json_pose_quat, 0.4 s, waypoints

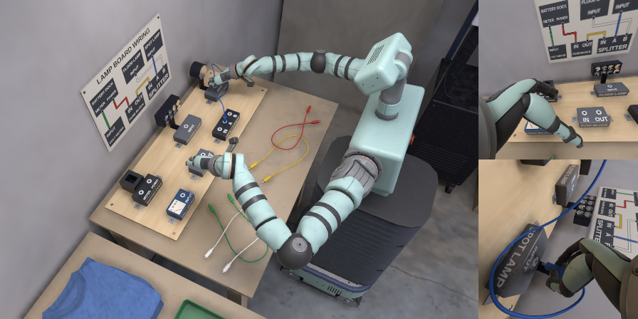R 745 -120 964, 71 -36 -60, 46 89 1, 3, tips 16 26 91, 15 46 92, 6 38 52. L 518 332 1080, 23 -52 -82, -91 -41 0, 81, tips 13 10 103, 18 -89 104, 3 -89 105. Base. Camera 91 931 2120, 26 -51 -82, -89 -45 0
{"right": {"position": [0.745, -0.120, 0.964], "rotation": [0.434, 0.213, 0.870, -0.099], "gripper": 0.003, "thumb": [0.016, 0.026, 0.091], "index": [0.015, 0.046, 0.092], "middle": [0.006, 0.038, 0.052]}, "left": {"position": [0.518, 0.332, 1.080], "rotation": [0.162, 0.802, -0.518, 0.250], "gripper": 0.081, "thumb": [0.013, 0.010, 0.103], "index": [0.018, -0.089, 0.104], "middle": [0.003, -0.089, 0.105]}, "base": [0.000, 0.000, 0.000]}

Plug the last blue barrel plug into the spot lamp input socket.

{"right": {"position": [0.746, -0.121, 0.957], "rotation": [0.423, 0.213, 0.875, -0.098], "gripper": 0.000, "thumb": [0.018, 0.041, 0.083], "index": [0.019, 0.031, 0.080]}, "left": {"position": [0.517, 0.332, 1.080]}}
